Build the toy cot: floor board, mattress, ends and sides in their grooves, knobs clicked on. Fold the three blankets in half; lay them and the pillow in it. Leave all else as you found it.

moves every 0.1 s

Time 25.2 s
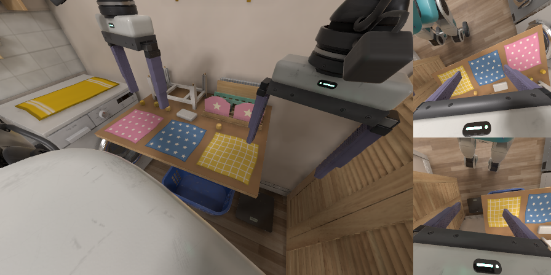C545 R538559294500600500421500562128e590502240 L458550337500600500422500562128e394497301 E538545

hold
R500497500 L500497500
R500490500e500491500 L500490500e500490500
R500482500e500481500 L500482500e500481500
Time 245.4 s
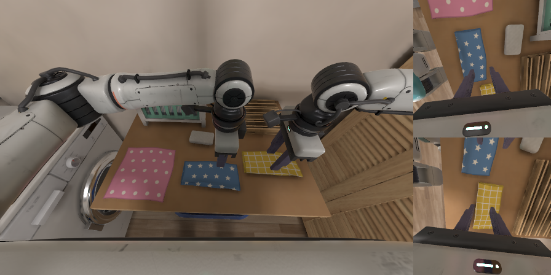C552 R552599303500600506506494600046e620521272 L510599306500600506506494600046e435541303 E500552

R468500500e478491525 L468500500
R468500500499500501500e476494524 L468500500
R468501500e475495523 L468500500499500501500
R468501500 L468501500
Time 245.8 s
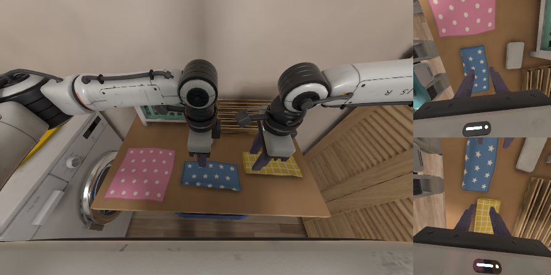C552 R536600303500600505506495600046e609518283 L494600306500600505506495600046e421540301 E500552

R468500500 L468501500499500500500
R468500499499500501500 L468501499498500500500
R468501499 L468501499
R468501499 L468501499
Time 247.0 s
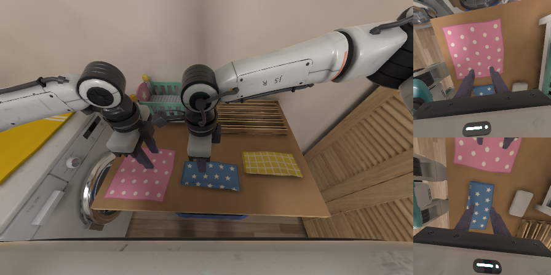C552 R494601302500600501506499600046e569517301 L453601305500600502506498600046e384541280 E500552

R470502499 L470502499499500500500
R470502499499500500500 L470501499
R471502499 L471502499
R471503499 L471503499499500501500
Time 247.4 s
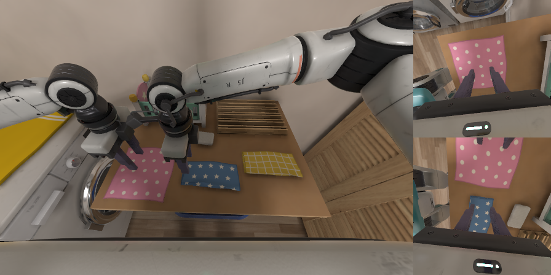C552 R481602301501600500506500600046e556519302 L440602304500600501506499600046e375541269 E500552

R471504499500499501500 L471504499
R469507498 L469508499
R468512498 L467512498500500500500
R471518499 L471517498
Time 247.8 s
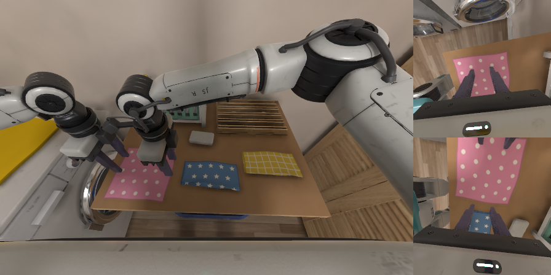C552 R468606301500600500505500600046e543523301 L426606304500600500506500600046e369541258 E500552

R478521499 L478520499
R487521500 L488521500
R495519500 L496520500
R500516500 L499516500
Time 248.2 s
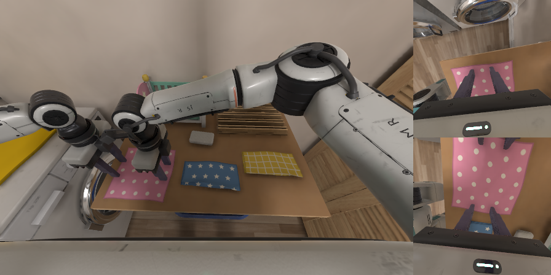C552 R463615300500600500505500600046e536529300 L421615303500600500506500600046e367542253 E500552

R500512500 L500512500
R500507500 L501507500
hold
L500500500
hold
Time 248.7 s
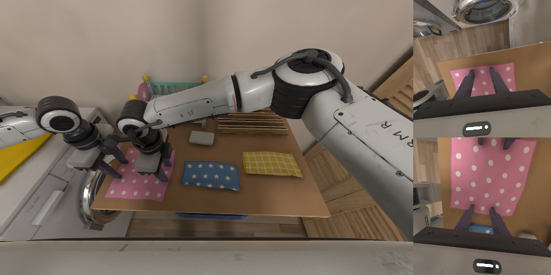C552 R463618300500600500505500600046e536531300 L422618303500600500506500600046e367543253 E500552

hold
R500501500 L500501500
R500502500 L500503500
R500503500 L500503500
R500503500 L500503500
R500504500 L500504500
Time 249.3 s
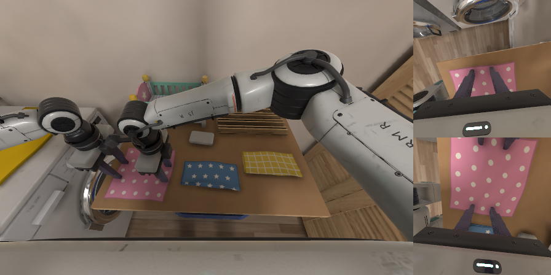C552 R463618301500600500505500600046e536531300 L421618303499600500506500600046e367543253 E500552

hold
R500503500
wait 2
R500503500500500500490 L500503500500500500491
R500503500500500500490
R500503500500500500490
hold
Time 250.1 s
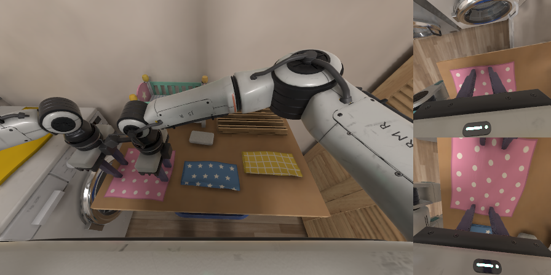C552 R463618301500600500505500600041e536531300 L421618303499600500506500600038e367543253 E500552

L500503500500500499503
R500502501500500500503
R500503501500500500496 L500504500500500500496
hold
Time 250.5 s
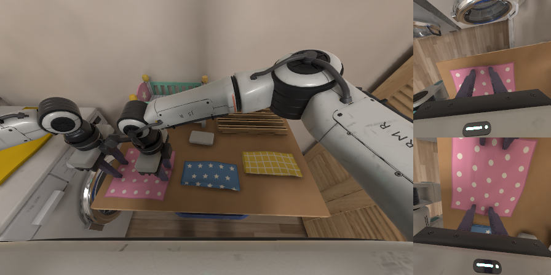C552 R463618301500600500505500600039e536531300 L421618304499600500506500600040e367543253 E500552

hold
hold
hold
hold
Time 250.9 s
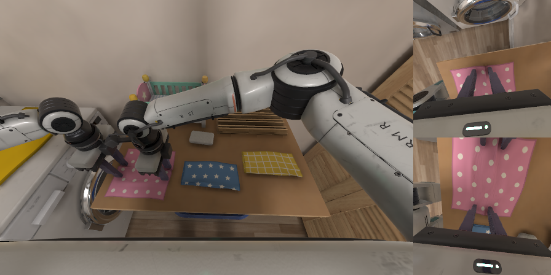C552 R463618301500600500505500600034e536531300 L421618303499600500506500600035e367543253 E500552

R500503500500500500492 L500504501500500499490
L500504501500500499490
L499504500500500500503
R500500501 L500501501
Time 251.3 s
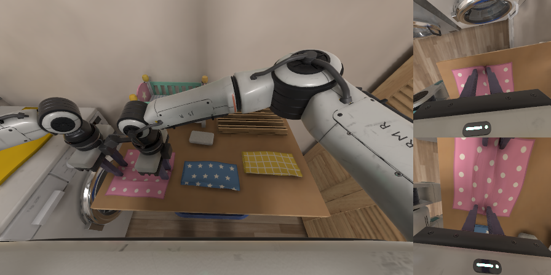C552 R463618300499600500505500600026e536531300 L421618303499600500507500600028e367543253 E500552

hold
R500501500500500500503 L500501500
hold
hold
L500501500500500500497
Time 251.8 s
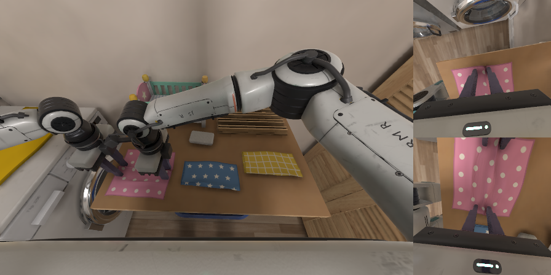C552 R463618300500600500505500600029e536531300 L422618303499600500507500600029e367543253 E500552

R500502500500500500495 L500503500
R500503500 L500504500
L500505500500500500496
hold
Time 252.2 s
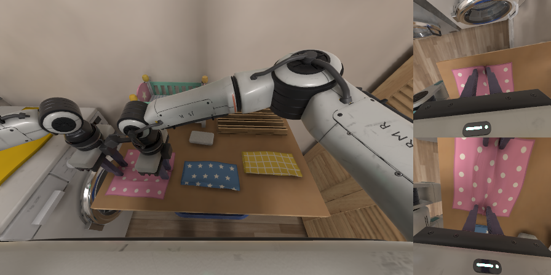C552 R463618301499600500505500600024e536531300 L421618304499600500507500600026e367543253 E500552

R500503501
L500504500
hold
L500504501500500499503
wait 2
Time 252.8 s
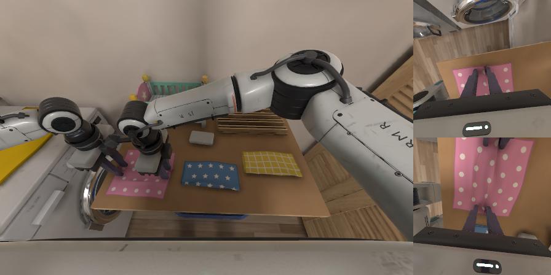C552 R463618300499600500505500600025e536531300 L421618303499600500507500600026e367543253 E500552

hold
hold
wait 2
R500503501500500500494 L500504500500500500490
L500505500500500500490
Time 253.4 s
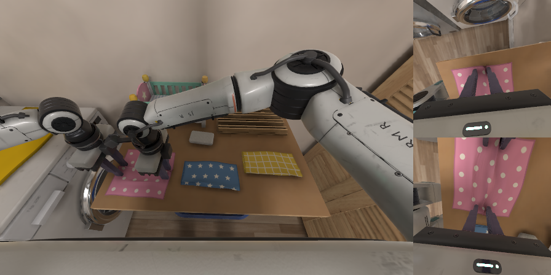C552 R463618300499600500505500600025e536531300 L421618304499600500507500600028e367543253 E500552

L500505500500500500490
hold
hold
L499504500500500499503
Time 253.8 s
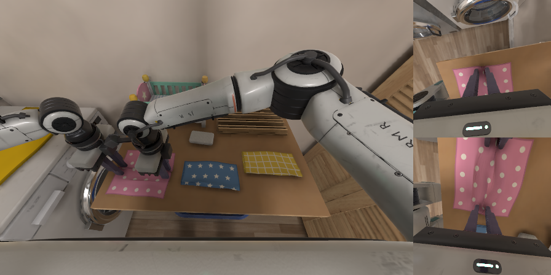C552 R463618300499600500505500600020e536531300 L422618304499600501507500600022e367543253 E500552

R500504501500500500494 L499504500500500499496
R500503501
hold
L499505500
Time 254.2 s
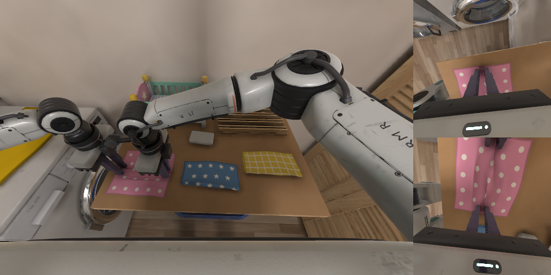C552 R463618301499600500505500600014e536531300 L421618303500600500507500600017e366543253 E500552

R500500501 L500501501
hold
hold
R500501500500500500503
hold
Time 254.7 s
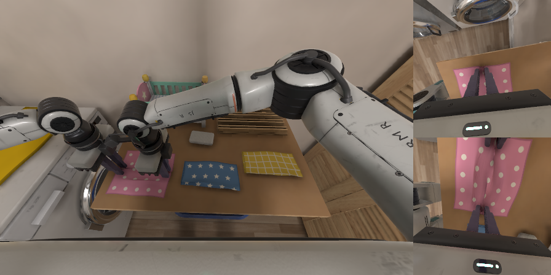C552 R463618300499600500505500600014e536531300 L422618303500600500507500600016e367543253 E500552

R499501500500500500496 L500501500500500500494
R499502500 L500502500
hold
R500503500500500500497 L500503500
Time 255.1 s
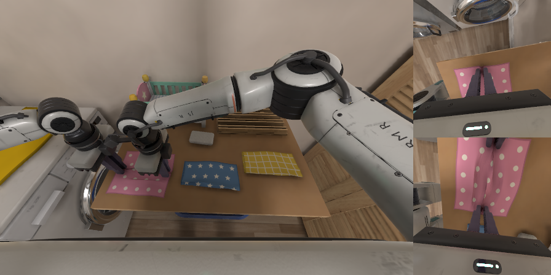C552 R463618301499600500505500600005e536531300 L422618303500600500507500600010e367543253 E500552

L499503501500500500497
hold
L499503500500500500504
R500502500500500500494 L499503500500500500495
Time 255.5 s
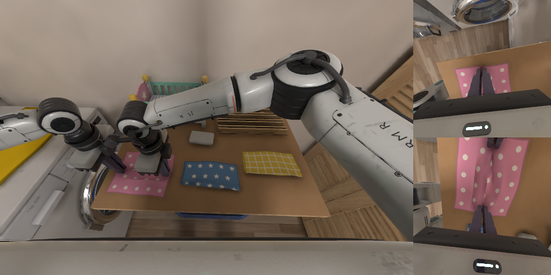C552 R463618301499600500505500600002e535531300 L422618303500600500507500600006e367543253 E500552

hold
hold
hold
hold
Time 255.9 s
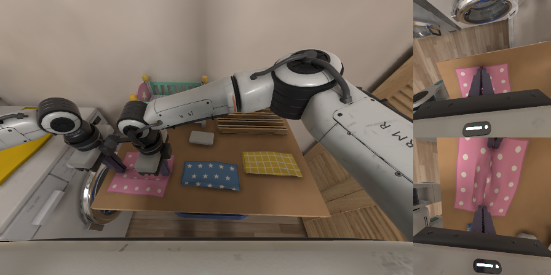C552 R463618301499600501505500600002e536531300 L422618303500600500507500600003e367543253 E500552

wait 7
R500499500 L500499500
R500496500 L500496500
R501490500 L500490501
R501484500 L499484501
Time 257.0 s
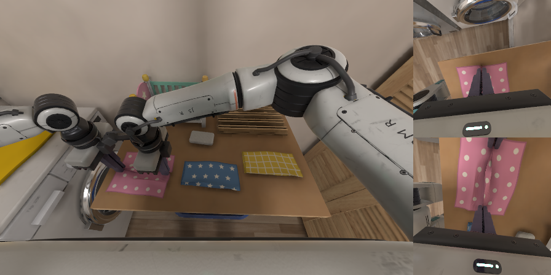C552 R463615300499600500505500600002e536530300 L422615303500600500507500600003e367543252 E500552

R501479501 L500479501
R501477502 L501477501
R502476503500500499500 L501476501500499500500
R502476503 L501476502
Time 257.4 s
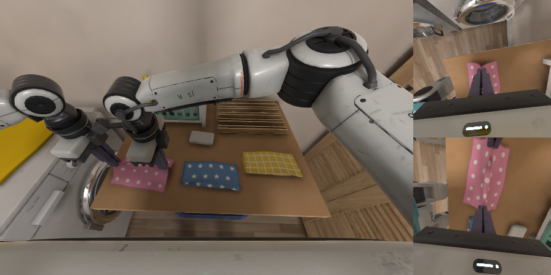C552 R463606301499600500506500600002e538525300 L422606304500600501506499600003e366540253 E500552

R503477505501500499500 L502476504501499500500
R504477507502500499500 L503477506502500500500
R505477508502500500500 L504477507502500500500
R505477509502500500500 L505477508502499500500
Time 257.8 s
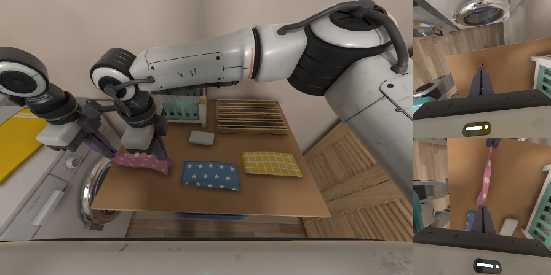C552 R465594305500600503505497600002e539519299 L424594306500600504505496600003e367538255 E500552

R505478510502500499500 L505478509502499500500
R505479510502499499500 L505479510502500500500
R506480511503499500500 L505480511502500500500
R507480512503500500500 L506480512503500500500
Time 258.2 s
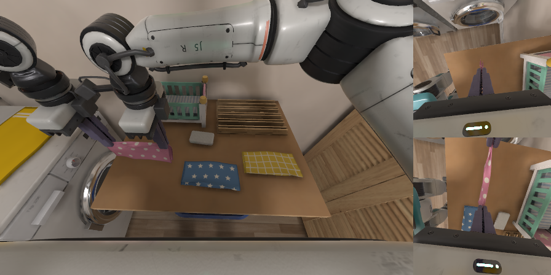C552 R468585309500600507505493600002e542514298 L426585311500600507505493600003e369537260 E500552

R507480513503500500500 L507480513503499500500e505492512
R507480515503500499500 L507479514503499500500e508491513
R508480517503500499500 L508480515503500500500e509491513
R508481517503499500500 L508481516503500500500e509492514
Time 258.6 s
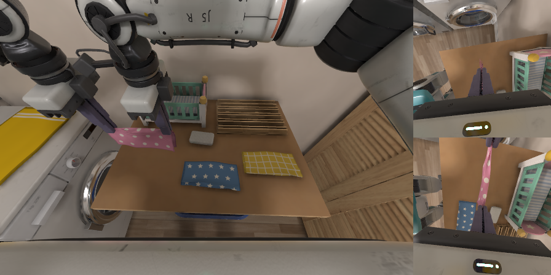C552 R471576316500599511504489599002e544509298 L429576317500599511504489599003e372532265 E500552

R509482517503499500500 L508481517503499500500e510494515
R509482518503500500500 L508481519503499500500
R508484519503500499500 L508484519503500500500
R508486520503500499500 L508486519504500500500
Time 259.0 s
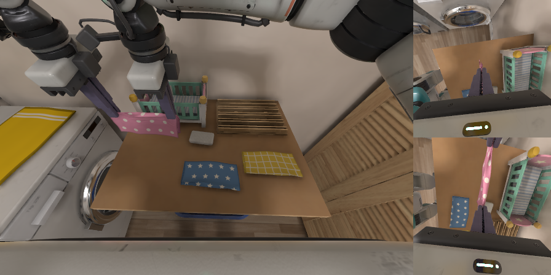C552 R474568324501599515503485599002e547506297 L433568325501599515504485599003e377530272 E500552

R508488520503499500500 L508488519504499500500e509489510
R508490520504499500500 L508490520504499500500e508487508
R508492520504500500500 L508492521504500500500e508490508
R508494521504500500500 L507494521504500500500
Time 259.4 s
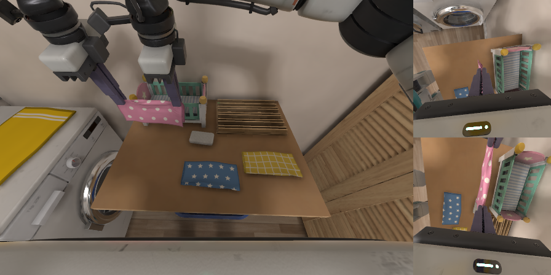C552 R478564333500598520503480598002e549505297 L436564334500598520503480598003e381526276 E500552

R508495523504500499500 L508495522505500500500
R508495524505500499500 L508495523505500500500
R508495524505500500500 L508495524505500500500
R508495525505500500500 L508495525505500500500
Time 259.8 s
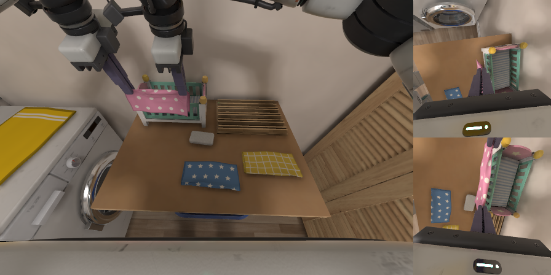C552 R481562343501596526502474596002e550505297 L440562345501596526503474596003e386525281 E500552

R508496525504500500500 L508496525505500500500
R507497525504500500500 L507497525505500500500
R507498525505500500500 L506498526505500500500
R506499525505500500500 L505498526505500500500
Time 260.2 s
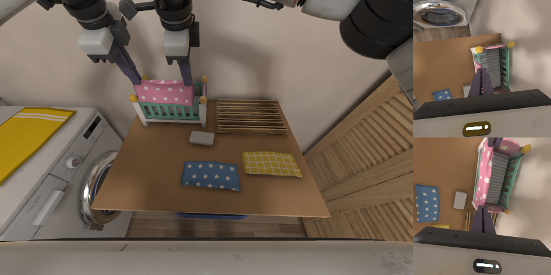C552 R484561354501595532502468595002e550505297 L443561356501595533503467595003e391524286 E500552

R505499526505500500500 L505499525505500499500
R504500526505500500500 L504500525505500500500
R504501526505501499500 L504501526505500500500
R504502527504501499500 L504502527504500500500
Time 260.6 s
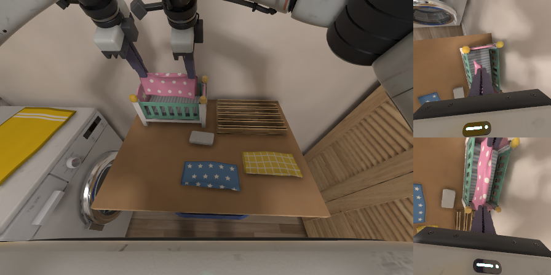C552 R486561366501592538503462592002e547507298 L445561367501592538503462592003e396525289 E500552

R504502527505500500500 L503502527505499500500
R503502525505500500500 L503502526505500500500
R503503524505500500500 L503503523505500500500
R502504522505500500500 L502504521505500500500
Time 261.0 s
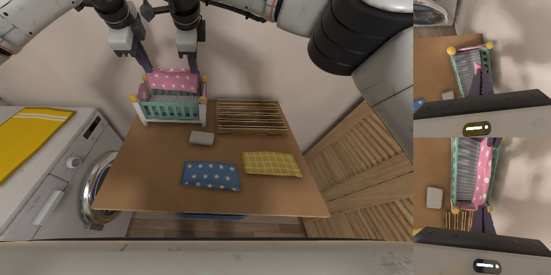C552 R488563377501590544503456590002e543511298 L446563378501590544503456590003e401526292 E500552

R502507520504500500500 L502507520504500499500
R502511518503500500500 L502511518504500500500
R502516517503500500500 L501516517504500500500
R502519516504500500500 L501519515503500500500
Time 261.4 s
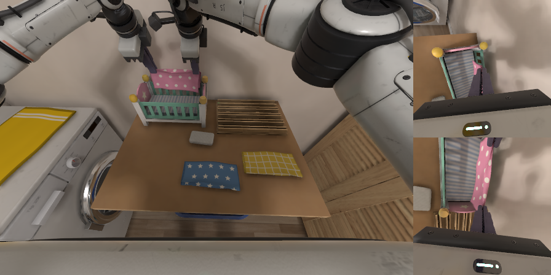C552 R488568385501588548503452588002e540515298 L447568386501587549503451587003e403529294 E500552

R501520513 L501520512503500500500
R501518510502500500500 L501517510
R500513507502500500500 L500513507502500500500
R500509504502500500500 L500509505
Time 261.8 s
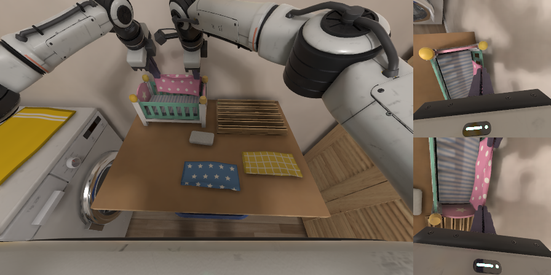C552 R489575389501586551503449586002e539520299 L447575390501586551503449586003e405533295 E500552

hold
hold
R500500500
hold
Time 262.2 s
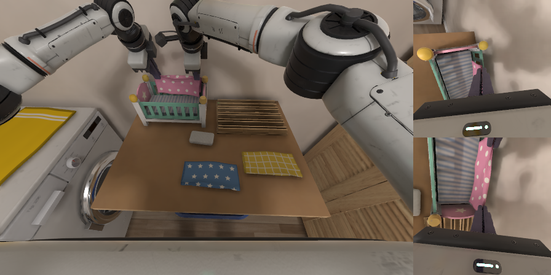C552 R489576389501586551503449586002e539520299 L447576390501586551503449586003e405533295 E500552

R500500500 L500500500
hold
hold
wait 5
R500500503501500500500 L500500502501500500500
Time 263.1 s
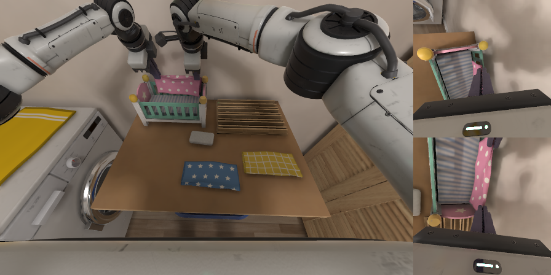C552 R489576389501586551503449586002e539520299 L447576390501586551503449586003e405533295 E500552

R500501505 L500500505502500500500
R500502505502500499500 L500502506502500500500
R501503505 L500504505502500500500
R500508501 L500507501500499500500
